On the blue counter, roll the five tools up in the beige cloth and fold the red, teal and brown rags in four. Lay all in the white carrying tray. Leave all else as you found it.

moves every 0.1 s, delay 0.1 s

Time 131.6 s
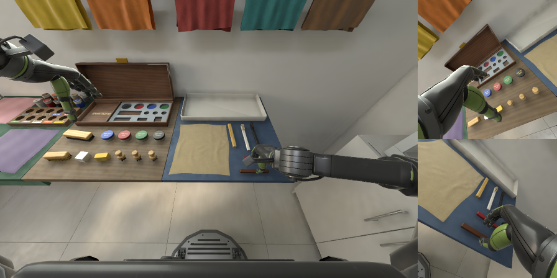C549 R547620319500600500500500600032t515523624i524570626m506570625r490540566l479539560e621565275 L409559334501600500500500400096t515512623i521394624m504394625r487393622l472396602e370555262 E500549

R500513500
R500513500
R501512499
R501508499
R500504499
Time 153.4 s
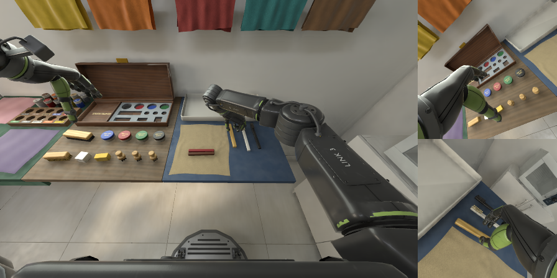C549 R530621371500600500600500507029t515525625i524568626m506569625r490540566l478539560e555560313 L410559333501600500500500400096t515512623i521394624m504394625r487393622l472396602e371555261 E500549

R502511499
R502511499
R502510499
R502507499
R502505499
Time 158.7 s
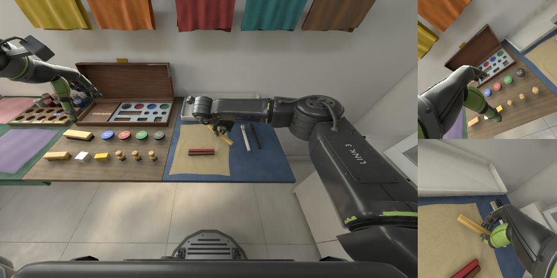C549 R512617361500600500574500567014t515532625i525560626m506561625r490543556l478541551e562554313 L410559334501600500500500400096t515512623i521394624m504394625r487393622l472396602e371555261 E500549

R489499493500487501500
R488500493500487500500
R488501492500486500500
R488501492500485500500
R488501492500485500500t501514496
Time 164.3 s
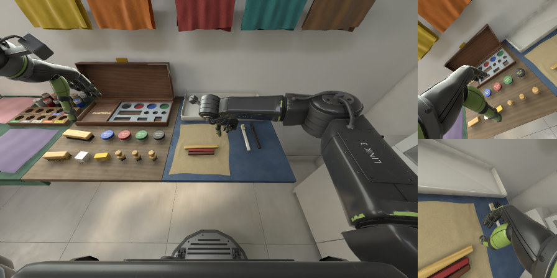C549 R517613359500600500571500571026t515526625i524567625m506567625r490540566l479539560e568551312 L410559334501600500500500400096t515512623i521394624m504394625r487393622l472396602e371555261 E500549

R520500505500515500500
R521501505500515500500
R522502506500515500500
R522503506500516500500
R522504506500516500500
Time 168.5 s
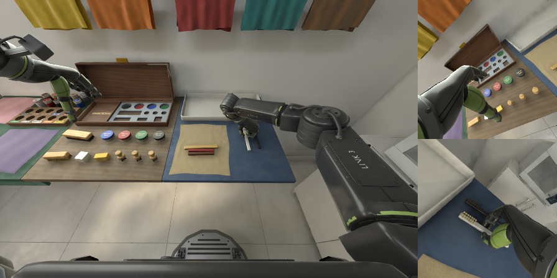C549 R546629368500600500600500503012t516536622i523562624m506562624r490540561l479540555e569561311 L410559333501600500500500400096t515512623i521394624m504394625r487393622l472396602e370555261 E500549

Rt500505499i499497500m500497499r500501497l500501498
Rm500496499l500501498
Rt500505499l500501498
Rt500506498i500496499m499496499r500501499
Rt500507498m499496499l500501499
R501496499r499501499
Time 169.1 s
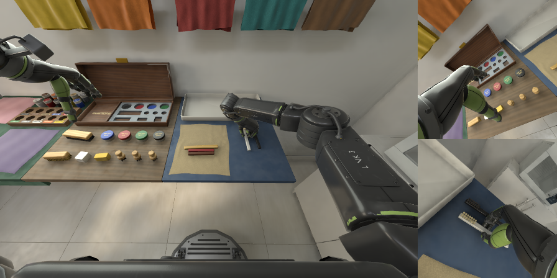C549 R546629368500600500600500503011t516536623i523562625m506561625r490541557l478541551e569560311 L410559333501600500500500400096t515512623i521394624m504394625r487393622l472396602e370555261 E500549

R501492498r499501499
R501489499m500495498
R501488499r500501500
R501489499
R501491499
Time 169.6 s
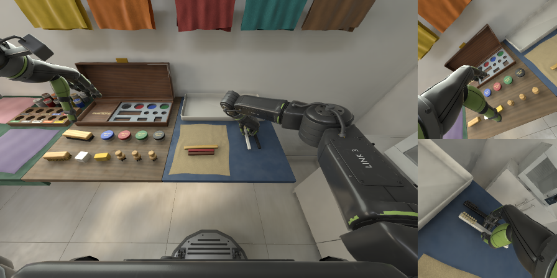C549 R546625368500600500600500503010t516536623i523561625m506561625r490543556l478542551e570558311 L410559333501600500500500400096t515512623i521394624m504394625r487393622l472396602e370555261 E500549

hold
R501498499
hold
hold
R496497497500497500500
R492496495500494500500
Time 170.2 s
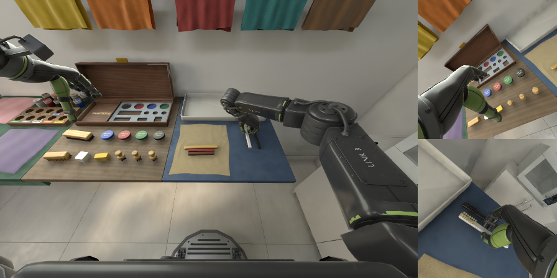C549 R546623368500600500600500503010t516536623i523561625m506561625r490543556l478542551e570557311 L410559333501600500500500400096t515512623i521394624m504394625r487393622l472396602e370555261 E500549

R489495495500492500500
R488494494500490500500
R486493493500489500500
R485493493500488500500
R483493492500487500500
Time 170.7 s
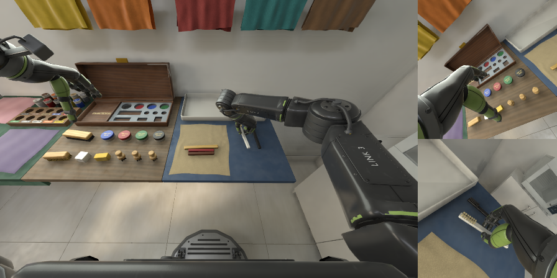C549 R540621365500600500598500519010t516536623i523561625m506561625r490543556l478542551e571555311 L410559333501600500500500400096t515512623i521394624m504394625r487393622l472396602e370555261 E500549

R482493492500487500500
R482492492500487500500
R481492491500486500500
R481493491500486501500
R481494491500486501500
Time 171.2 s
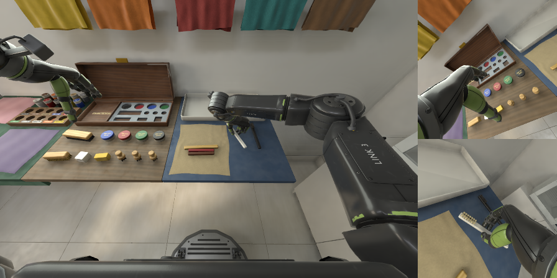C549 R530617361501600500590499543010t516536623i523561625m506561625r490543556l478542551e570552312 L410559334501600500500500400096t515512623i521394624m504394625r487393622l472396602e371555261 E500549

R481494491500485500500
R482495491500485500500
R483497491500487500500
R483498492500487500500
R484499492500486501500
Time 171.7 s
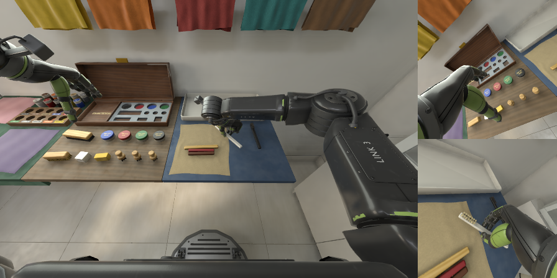C549 R519615357500600500575500566010t516536623i523561625m506561625r490543556l478542551e569549312 L410559334501600500500500400096t515512623i521394624m504394625r487393622l472396602e371555261 E500549

R484499491500486501500
R484500491501486500500
R483501491501486500500
R483503491500485500500
R483503491500484500500
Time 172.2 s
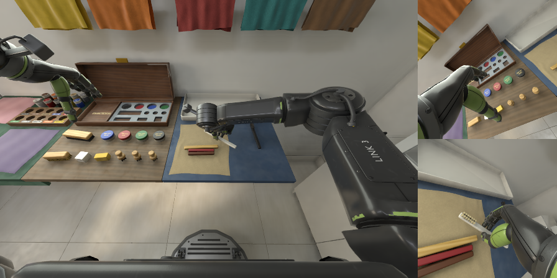C549 R510616353500600500555500583010t516536623i523561625m506561625r490543556l478542551e568549312 L410559334501600500500500400096t515512623i521394624m504394625r487393622l472396602e371555261 E500549

R483503490500484500500
R483503490500485500500
R483504490500485501500
R484504491500485501500
R486503492500486500500
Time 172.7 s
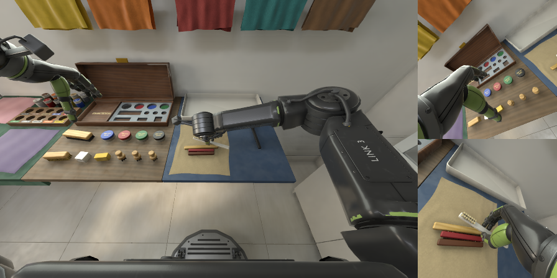C549 R500618348500600500529500596010t516536623i523561625m506561625r490543556l478542551e566549312 L410559334501600500500500400096t515512623i521394624m504394625r487393622l472396602e371555261 E500549

R487503492500487500500
R488503493500489500500
R490503493500490500500
R492502494500492501500
R494501496501494501500
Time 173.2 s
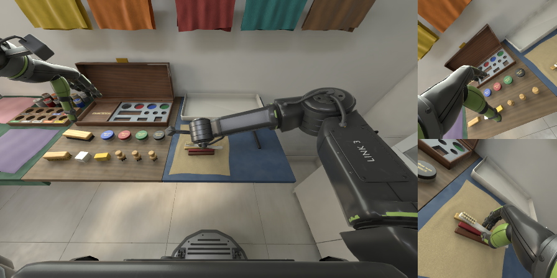C549 R492620345500600500506500600010t516536623i523561625m506561625r490543556l478542551e564550313 L410559334501600500500500400096t515512623i521394624m504394625r487393622l472396602e371555261 E500549

R497500497
R499499498500499500500
hold
hold
R502502499500499500500
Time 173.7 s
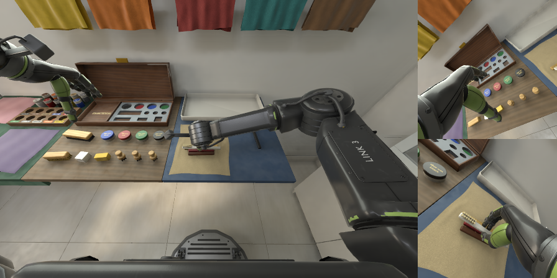C549 R490621344500600500500500600010t516536623i523561625m506561625r490543556l478542551e564550313 L410559334501600500500500400096t515512623i521394624m504394625r487393622l472396602e371555261 E500549

R502505499500498500500
R501506499500498500500t501508498i499496499
R501507499500498500500
R501506499500498500500
R502504499t501506498i500497499m500497499
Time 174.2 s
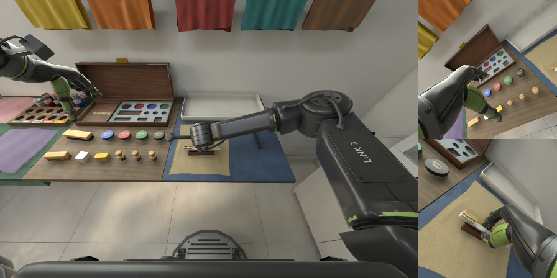C549 R491624343500600500497500600010t516536623i523561625m506560625r490543556l478542551e564551313 L410559334501600500500500400096t515512623i521394624m504394625r487393622l472396602e371555261 E500549

R501501499500499500500t500502500i500499500m500499500
R501500499t500499500i500501500m500501500
Rt500497500i500503500m500503500
Rt500497500i500503500m500504500
hold
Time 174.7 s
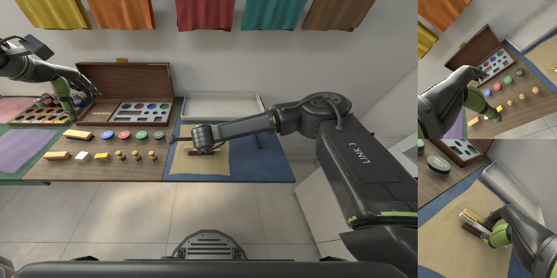C549 R491625343500600500495500600013t516534624i523563625m506562625r490543556l478542551e565552313 L410559334501600500500500400096t515512623i521394624m504394625r487393622l472396602e371555261 E500549

Rt499497500m500502500r500500503l500499501
Rt499496500i500501500r500499504l501498505
Rm500501500r500498507l500498504
Rl501498506
Rt500498500r500500503
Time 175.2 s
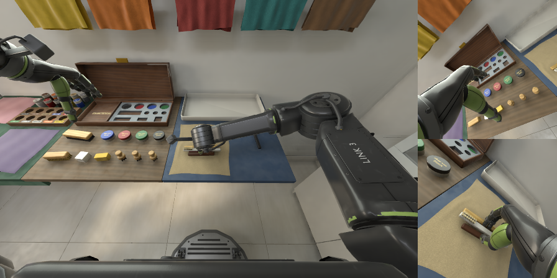C549 R491625343500600500496500600021t515529624i523565625m506565625r490542561l478540555e565552313 L410559334501600500500500400096t515512623i521394624m504394625r487393622l472396602e371555261 E500549

Ri501501500r500500502l501500503
Rr500500502
R501497499t500499500i500501500m500501500l500500501
R501492499500502500500t500499501i500501500r500499501
R501487499500504500500m500501500r500499501
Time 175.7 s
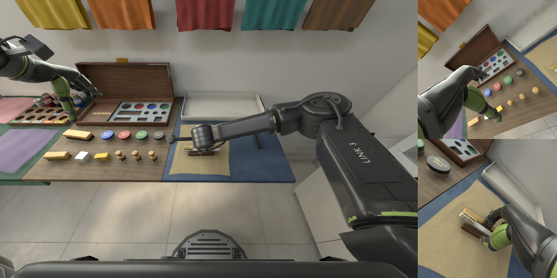C549 R491625343500600500496500600025t515527624i524567625m506566625r490541565l479539559e565552313 L410559334501600500500500400096t515512623i521394624m504394625r487393622l472396602e371555261 E500549

R501485499500505501500
R503485499500506500500
R505488500500507500500
R508490502501508500500
R513492504500510500500
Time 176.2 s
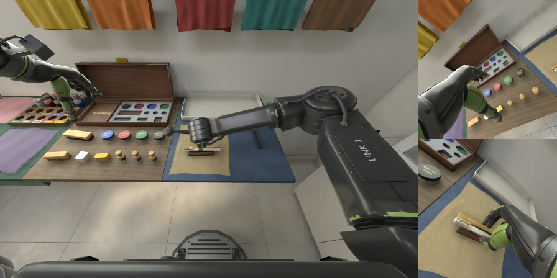C549 R492618344500600500507500600026t515526625i524567625m506567625r490540566l479539559e564549313 L410559334501600500500500400096t515512623i521394624m504394625r487393622l472396602e371555261 E500549

R516493505500512500500
R520493507500514500500
R523493509500515500500
R525494510500515500500
R527495510500516500500
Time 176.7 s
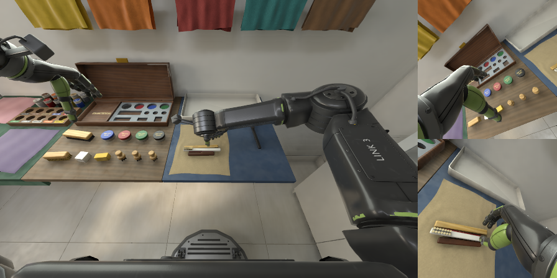C549 R502615348500600500532500595026t515526625i524567625m506567625r490540566l479539559e567547312 L410559334501600500500500400096t515512623i521394624m504394625r487393622l472396602e371555261 E500549

R529495510500517500500
R530495511500517500500
R530496511500516500500
R529497510500516500500
R527497509500516500500
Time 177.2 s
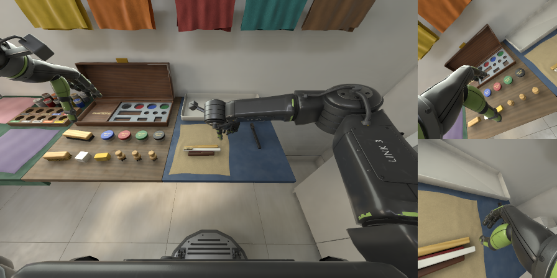C549 R518613354500600500559500580026t515526625i524567625m506567625r490540566l479539559e573546311 L410559334501600500500500400096t515512623i521394624m504394625r487393622l472396602e371555261 E500549

R526498509500515500500
R525499509500515500500
R525501509500515500500
R526502510500515500500
R527503509500516500500
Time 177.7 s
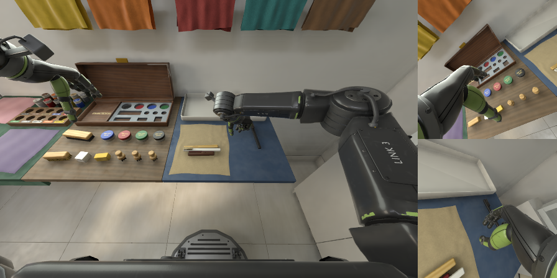C549 R531613360500600500580500560026t515526625i524567625m506567625r490540566l479539559e577547310 L410559334501600500500500400096t515512623i521394624m504394625r487393622l472396602e370555261 E500549

R528504509500516500500
R528504510500516500500
R528505510501516499500
R527505509501516500500
R526505508500515500500
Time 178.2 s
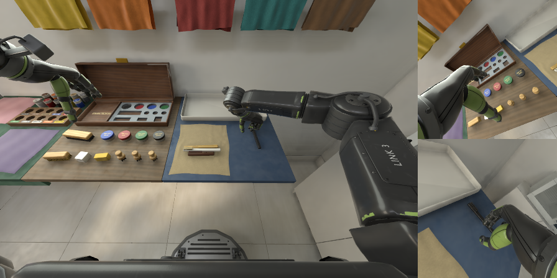C549 R546616365500600500594500533026t515526625i524567625m506567625r490540566l479539559e579550309 L410559334501600500500500400096t515512623i521394624m504394625r487393622l472396602e370555261 E500549

R524505508500513500500
R522505507500512500500
R519504506500511500500
R516503505500509500500
R512502503500507500500
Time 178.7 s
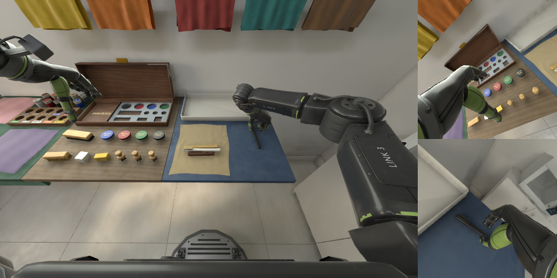C549 R558619370500600500600500510026t515526625i524567625m506567625r490540566l479539559e579553309 L410559333501600500500500400096t515512623i521394624m504394625r487393622l472396602e370555261 E500549

R507501501
hold
hold
R501502499
R501507500
R501511500
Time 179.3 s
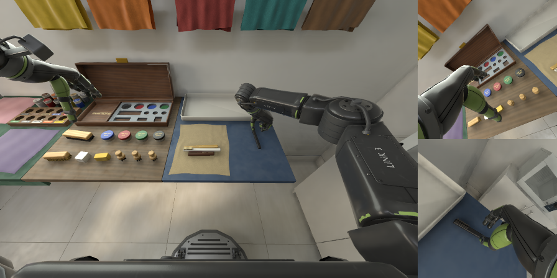C549 R560620370500600500600500505026t515526625i524567625m506567625r490540566l479539559e579554309 L410559333501600500500500400096t515512623i521394624m504394625r487393622l472396602e370555261 E500549

R501513500
R501513499
R501512499
R501509499
R501506499
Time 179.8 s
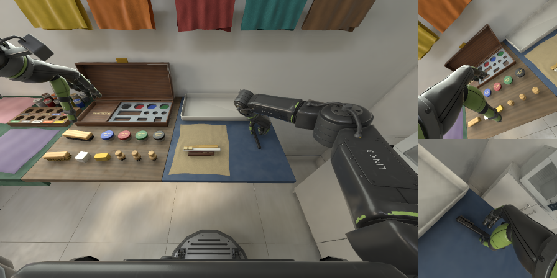C549 R560627371500600500600500505026t515526625i524567625m506567625r490540566l479539559e577558310 L410559333501600500500500400096t515512623i521394624m504394625r487393622l472396602e370555261 E500549

hold
hold
Rt500506500i500496500m500495500
hold
Rt500506500i500496500m500495500
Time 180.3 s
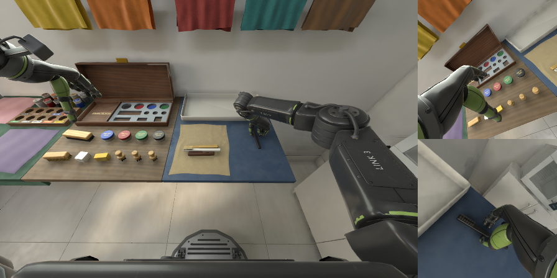C549 R560629371500600500600500505024t515528625i524566625m506566625r490540566l479539559e577559310 L410559333501600500500500400096t515512623i521394624m504394625r487393622l472396602e370555261 E500549

Rt500505500i500496500m500495500
Rt500505500i500496500m500495500
Rt500503500i500496500m500498500
Rt500500499i500495500m500501499
Rt500505499i499499500m500498499
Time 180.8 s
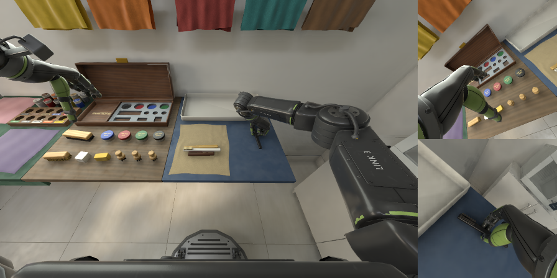C549 R560628371500600500600500505012t515534625i524560625m506560626r490540566l479539559e577558310 L410559333501600500500500400096t515512623i521394624m504394625r487393622l472396602e370555261 E500549

Rt500510497i499498499m500495498r500500498l500500499
Rt501515496i499497498m500494498r500500497l501500497
R501500499i499495498m499494498r500500497
Rm499493498r500500497l501501497
Rt501512496r500500497
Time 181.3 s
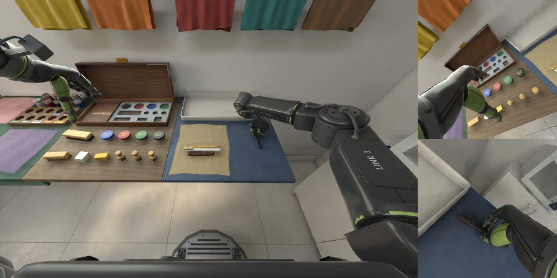C549 R560629371500600500600500505010t515535625i524560625m506560625r490540563l479539557e577559310 L410559333501600500500500400096t515512623i521394624m504394625r487393622l472396602e370555261 E500549

Rr500500497l500500498
Rr500500497l500500498
R501499499
R501497499r500501497l500501498
R500494499
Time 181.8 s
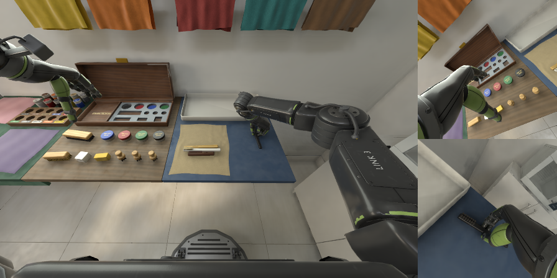C549 R560629371500600500600500506010t515535625i523560625m506560626r490540559l479540554e577558310 L410559334501600500500500400096t515512623i521394624m504394625r487393622l472396602e370555261 E500549

R500490499
R500489499m500493497r500501499l500501499
R500489499
R500490499
R499491498500499500500r499501499l500501499
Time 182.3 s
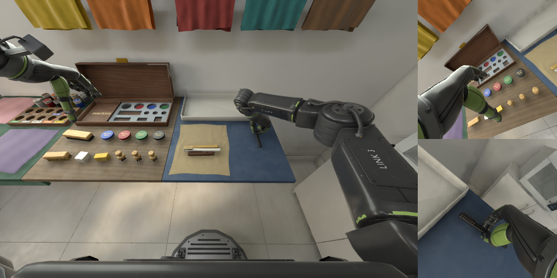C549 R560624371500600500600500505010t515535625i523560625m506559626r490541557l478541552e578556310 L410559333501600500500500400096t515512623i521394624m504394625r487393622l472396602e370555261 E500549

R496491497500498500500
R493491496501495500500
R489492495501493500500
R486492494500491500500
R483492493499489500500
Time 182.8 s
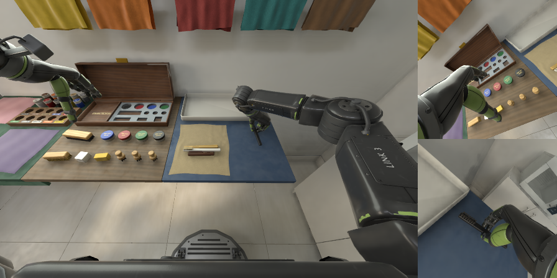C549 R556620369500600501599500512010t515535625i523560625m506559626r490542556l478542551e579553309 L410559333501600500500500400096t515512623i521394624m504394625r487393622l472396602e370555261 E500549

R480492492500488500500
R478492491500486500500
R477492491500485500500
R477493491500485500500
R476494490500485500500
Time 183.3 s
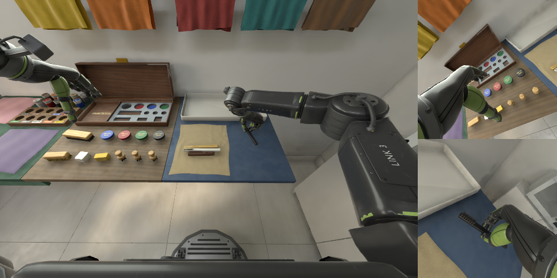C549 R545616366500600500593500536010t515535625i523560625m506559626r490542556l478542551e579550309 L410559333501600500500500400096t515512623i521394624m504394625r487393622l472396602e370555261 E500549

R476494490500484501500
R476495490500484501500
R477496491500485500500
R478497491500486500500
R478497491500486500500
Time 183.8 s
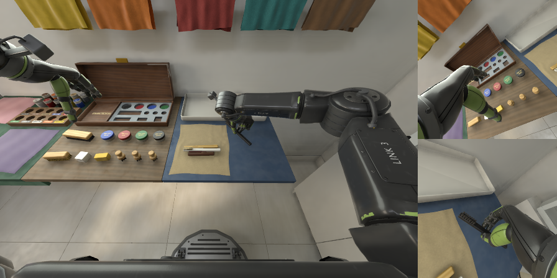C549 R531614361500600500579500561010t515535625i523560625m506559626r490542556l478542551e577548310 L410559334501600500500500400096t515512623i521394624m504394625r487393622l472396602e370555261 E500549

R479498492500486500500
R480500492500486501500
R479501492500486501500t500511496m499492496r500501500
R478501492500485500500
R477502491500484500500
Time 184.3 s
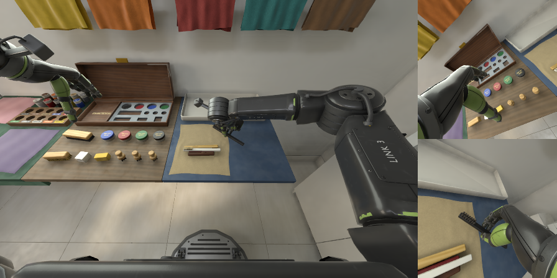C549 R519614357500600500560500580010t515535625i523560625m506559625r490542556l478542551e574547311 L410559334501600500500500400096t515512623i521394624m504394625r487393622l472396602e370555261 E500549

R477503491501484500500
R477504491501484500500
R477504491500484500500
R478503491500485501500
R479503492500485501500
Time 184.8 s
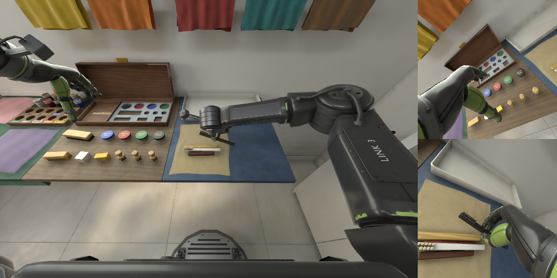C549 R506616353500600500533500594010t515535624i523560625m506559625r490543556l478542551e570547312 L410559334501600500500500400096t515512623i521394624m504394625r487393622l472396602e371555261 E500549

R480504493500486500500
R482504493500487500500
R484503493500488500500
R486502494500490501500
R488502495500492501500
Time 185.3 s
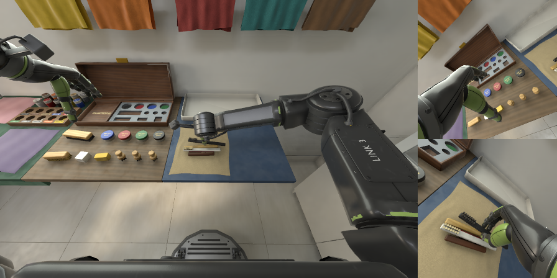C549 R495618349500600500508500600010t515535624i523560625m506559625r490543556l478542551e566548312 L410559334501600500500500400096t515512623i521394624m504394625r487393622l472396602e371555261 E500549

R491501496500493500500
R496500497
hold
hold
hold
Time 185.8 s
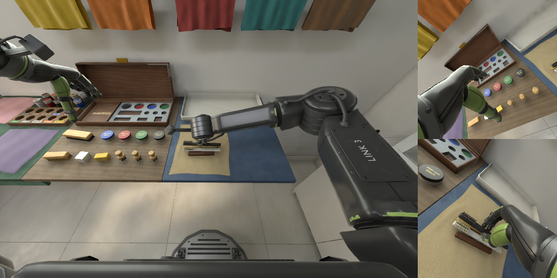C549 R491619348500600500498500600010t515535624i523560625m506559625r490543556l478542551e565549313 L410559334501600500500500400096t515512623i521394624m504394625r487393622l472396602e371555261 E500549

R501501500500499500500
R501503500500498500500
R501505500501498500500
R501506500501498501500
R501505500500498501500
R502503500t499509498i500497499m500495498
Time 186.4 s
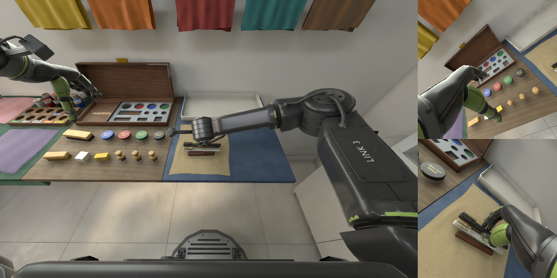C549 R491622348500600501495499600010t515535624i523560625m506559625r490543556l478542551e565550313 L410559334501600500500500400096t515512623i521394624m504394625r487393622l472396602e371555261 E500549

R502501499500499500500t500503499i500499499m500498499
R501500499t500499500i500501500m500501500
Rt500497500i500503500m500503500
Rt500495500i500505500m500505500
hold
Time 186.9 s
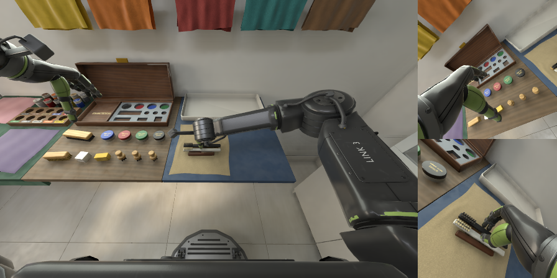C549 R491623348500600500494500600013t515533625i523561625m506561625r490543556l478542551e566551313 L410559334501600500500500400096t515512623i521394624m504394625r487393622l472396602e371555261 E500549

Rt500496500i500502500
Rr500500501l500500501
hold
Rr500498503l501498502
Rm500501500r500498504l500499503
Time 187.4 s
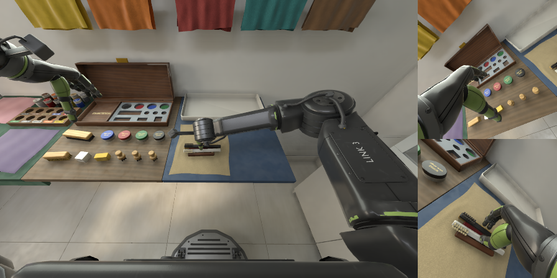C549 R491623348500600500494500600022t515528625i523565625m506564625r490543557l478542551e565551313 L410559334501600500500500400096t515512623i521394624m504394625r487393622l472396602e371555261 E500549

Rr500499502l501498505
Rr500499506
Rl500500503
Rl500500502
Rr500500502l500500502
